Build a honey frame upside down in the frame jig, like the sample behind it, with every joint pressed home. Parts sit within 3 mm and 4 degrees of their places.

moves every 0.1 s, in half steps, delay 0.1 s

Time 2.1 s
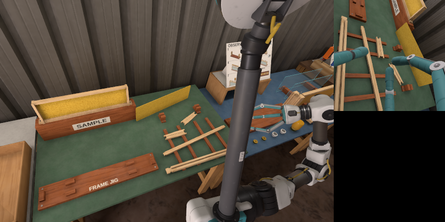C546 R608651390416550523514479597034t500453700i510506700m491506699e701694352

hold
R497494496
R499486494e496500503
R498472492502500500500e496488501
R500458492e497474496
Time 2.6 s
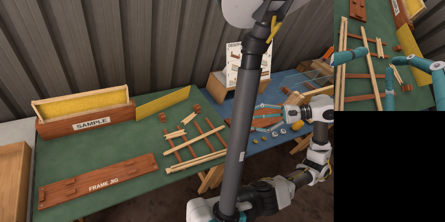C546 R608650390416550523514479597034t500453700i510506700m491506699e701693352

R498446492e500460490
R499436494502500500500e502444481
R499426494e507430474
R499428494e506434476
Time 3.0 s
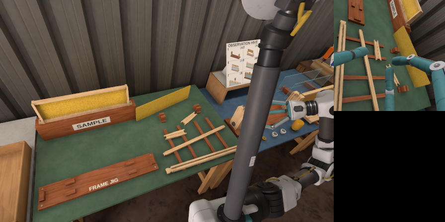C546 R608641389416550523514478597034t500453700i510506700m491506699e702685349

R497434496e503442483
R498442498e500452488
R498438498e498448488
R496436499e498446490
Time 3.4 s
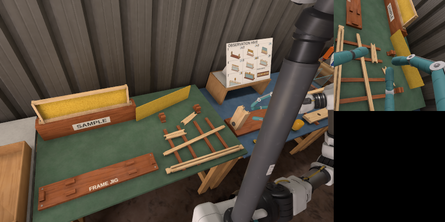C546 R608631388416550523514478597034t500453700i510506700m491506699e703673345

R495434497e495446495
R496436499e493448497
R496436501e492450500
R496436501e492450500
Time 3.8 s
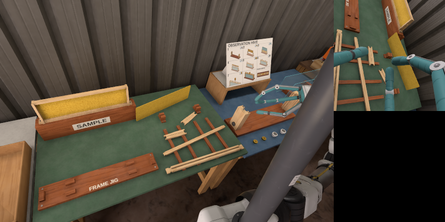C546 R608622388416550523514478597034t500453700i510506699m491506699e703663343

R496434501e490450502
R496436501e492450500
R496438501e492450500
R496440501e492452500
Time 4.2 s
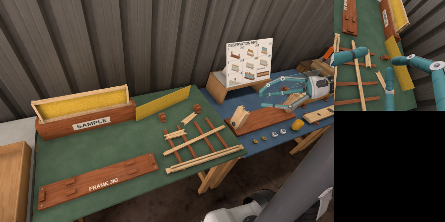C546 R608612388416550523514478597034t500453700i510506699m491506699e701654344

R496440501e492452500
R496440501e493452497
R496442501e493452497
R496444501498500500500e493454497
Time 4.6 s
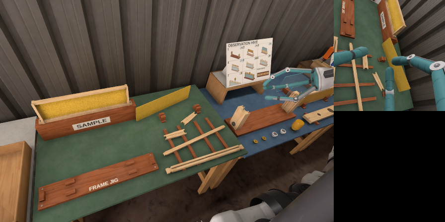C546 R608603389416550523514478597034t500453700i510506700m491506699e699646345

R496448501e495454495
R496454501e498458490
R496464501e498468490
R498476500e499482494
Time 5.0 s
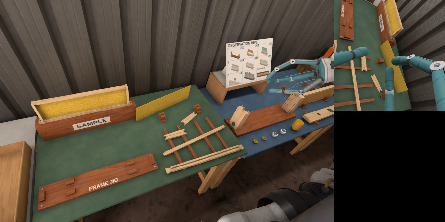C546 R608595389416550523514479597034t500453700i510506700m491506699e698638345

R498488500
hold
hold
hold
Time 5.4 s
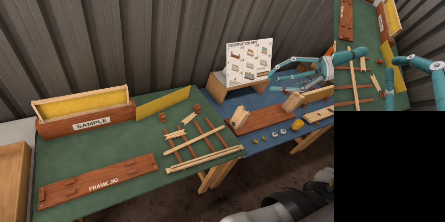C546 R608594390416550523514479597034t500453700i510506699m491506699e697636344

hold
hold
hold
B500499505
B500496514
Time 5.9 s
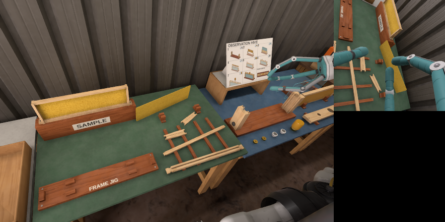C546 R608593390416550523514479597034t500453700i510506700m491506699e697636345

B499493525
B499490535
B499488545
B499486553
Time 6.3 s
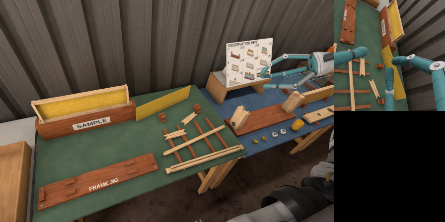C546 R600593393415550515505479598034t500453700i510506699m491506699e694636353

B498484560
B498482567
B499480572
B499479576
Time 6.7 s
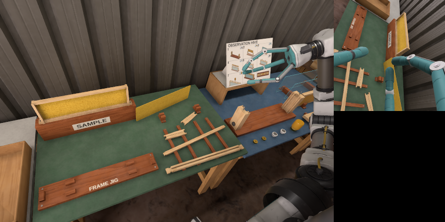C546 R583593397413550499487479597034t500453700i510506699m491506699e684636375

B499479578
B499479580
B499479580
B498479578
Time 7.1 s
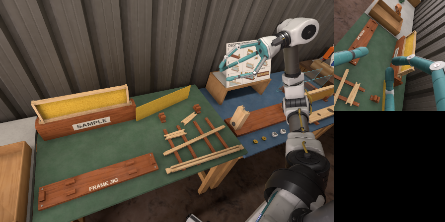C546 R561593398416550478464479591034t500453700i510506700m491506699e664636400

B498480575
B499481570
B499482565
B499484558
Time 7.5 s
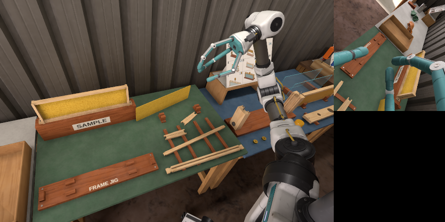C546 R540593394423550460445479581034t500453700i510506699m491506699e640636419

B499487550
B499489541
B499492532
B499494523
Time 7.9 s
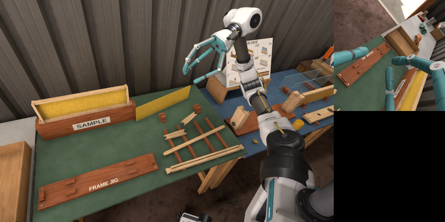C546 R527593389429550450434479572034t500453700i510506700m491506699e621635428

B500497512
hold
hold
hold
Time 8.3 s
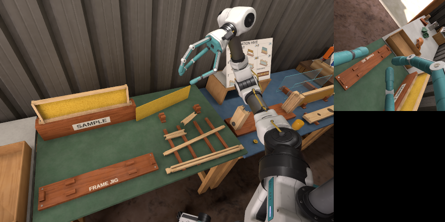C546 R525593387431550448432479570034t500453700i510506700m491506699e615635430

hold
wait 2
R501500496502500500500
R499506494504502497500e514498499
R495516495507504495500e524490499
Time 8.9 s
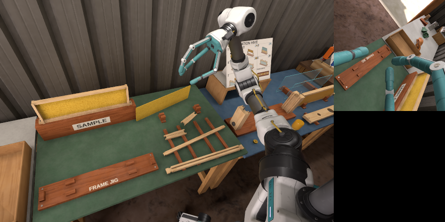C546 R525593387431550448432479570034t500453700i510506699m491506699e615636430

R493528495511506492500e543482500
R491542496517508491500e553472498
R493560497520510486500e571468496
R494576503523512483500e582464492
